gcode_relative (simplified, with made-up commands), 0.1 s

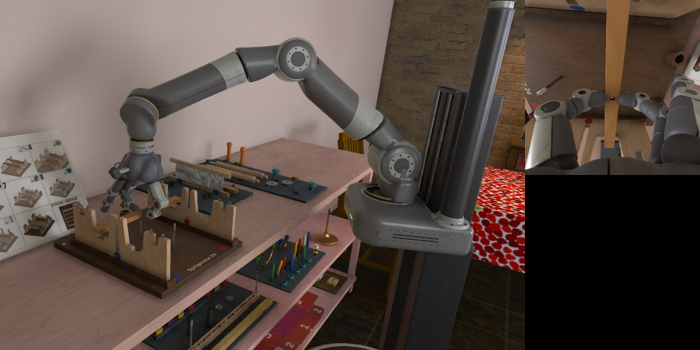R 721 137 83, 1 -1 -100, 90 -44 1, 17, tips 0 -21 157, 30 104 173, 0 19 159, -30 95 176. Base. Camera 374 1137 543, 4 -95 -30, -99 -6 9

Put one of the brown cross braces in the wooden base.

G91 G1 X0.1 Y0.2 Z-2.4 A0.0 B0.0 C0.0 S2.4
M100 (middle) 0.0 -1.1 -0.6
